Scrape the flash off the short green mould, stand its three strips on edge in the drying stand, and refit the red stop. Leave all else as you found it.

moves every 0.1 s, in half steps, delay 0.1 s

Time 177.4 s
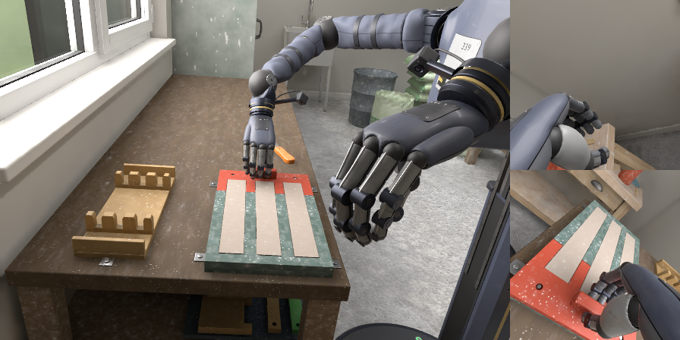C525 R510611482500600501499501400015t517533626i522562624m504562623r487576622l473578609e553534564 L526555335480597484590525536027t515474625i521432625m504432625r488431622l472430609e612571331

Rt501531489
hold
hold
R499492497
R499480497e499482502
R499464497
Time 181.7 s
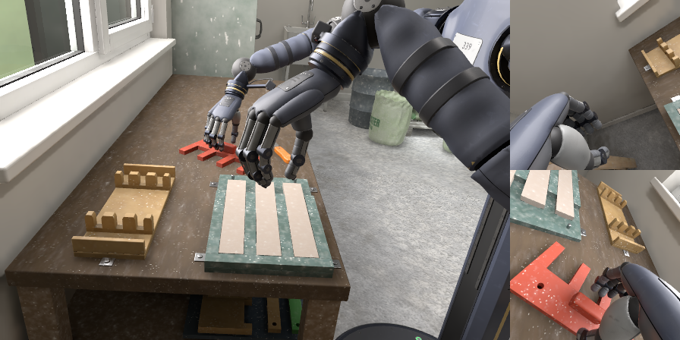C525 R484611530500600500449500414056t515511624i521582625m504582625r488587622l472589609e563535574 L505560374504600494597497524027t515474625i521432625m504432625r488431622l472430609e576549328

R506444464500518500500l500494500 L452508590504510484500
R509472434500530500500l499500499e494456499 L453508588505510482500
R511494419500536500500l499502498 L451510587507510483500
R511500419500536500500 L450512584506508485500
R513504424498536499500 L452512581506508485500
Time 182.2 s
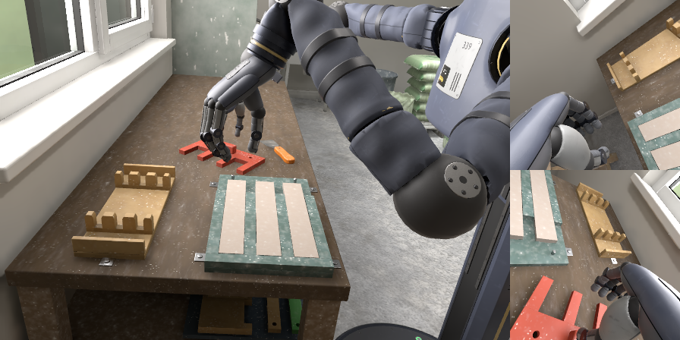C525 R486602516500600501431500428056t515511624i521582625m504582625r487582622l472584609e563524575 L493562399520598497597480514027t515474625i521432625m504432625r488431622l472430609e550554350

R513504427498534499500e472484473 L455508580505508487500
R514504425500534500500e476520477 L457508581505508487500
R514504423500536500500 L454510586506510485500e454474573
R510504421500538500500 L454510586504510484500e458456563
R509504418499540502500 L456510578505508487500e462446555
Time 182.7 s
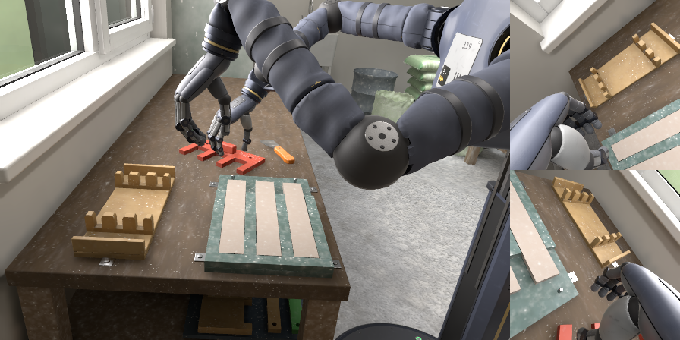C525 R489603493501600500410501456056t515511624i521582625m504582625r487582622l472585609e553524565 L480565424537593499593463504027t515474625i521432625m504432625r488431622l472430609e534548374

R509504418499540502500 L463508562506506490500e472452546
R512502417499538502500 L477504542504504493500e483468534
R513502420500538500500 L487502523e492482518
R513504424500536500500 L495500509
R510504437500528500500
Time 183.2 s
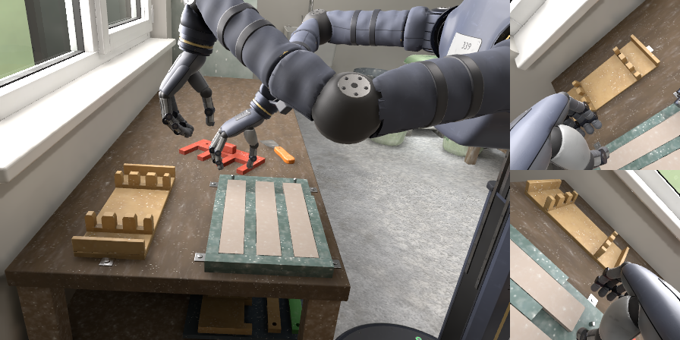C525 R492604472500600500400500491056t515511624i521582625m504582625r487582622l472585609e542531547 L474566435542591499591458500027t515474625i521432625m504432625r488431622l472430609e530540382

R507502458500518500500
R505502480500510500500
R501500494
hold
R500500500500500500500
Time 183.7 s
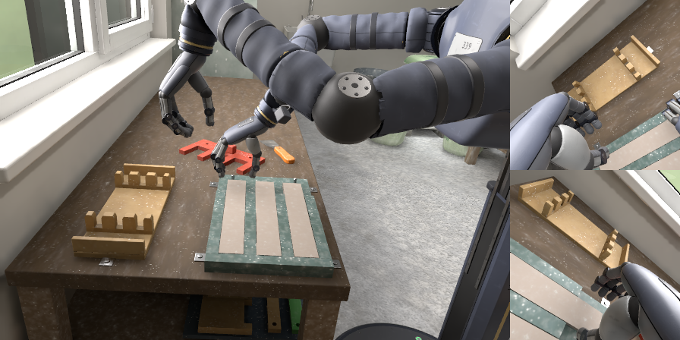C525 R493605466500600500400500500056t515511624i521582625m504582625r487582622l472585609e540533541 L474566435542591500591458500027t515474625i521432625m504432625r488431622l472430609e530540382

hold
hold
R500512500
R500526500
R500538500
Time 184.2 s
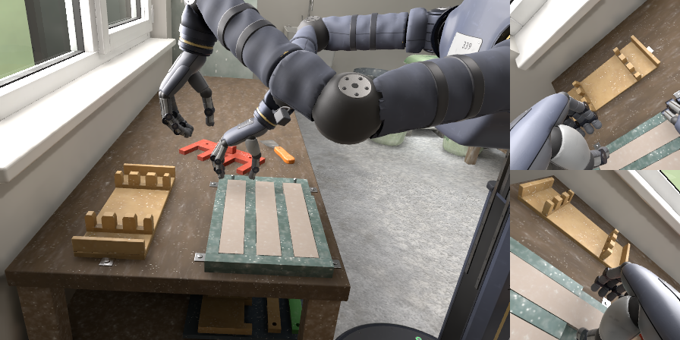C525 R493606466500600500400500500056t515511624i521582625m504582625r487582622l472585609e540534541 L474566435542591500591458500027t515474625i521432625m504432625r488431622l472430609e530540382

R500542500
R500534500
R502524501502500501500e498506492
R502512501e497498494
Re499500497
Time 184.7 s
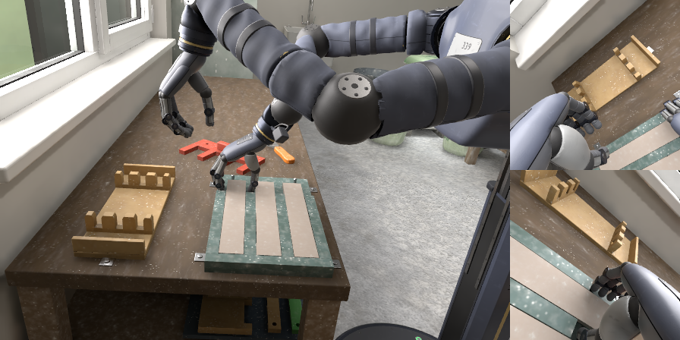C525 R493615466500600500400500500056t515511624i521582625m504582625r487582622l472585609e540539539 L474566435542591500591458500027t515474625i521432625m504432625r488431622l472430609e530540382

hold
hold
Rt500504500i500496500m500496500r500496500l500495500
R500500500t500505500i500495500m500495500r500495500l500494500
Rt500505500i500495500m500495500r500495500l500494500
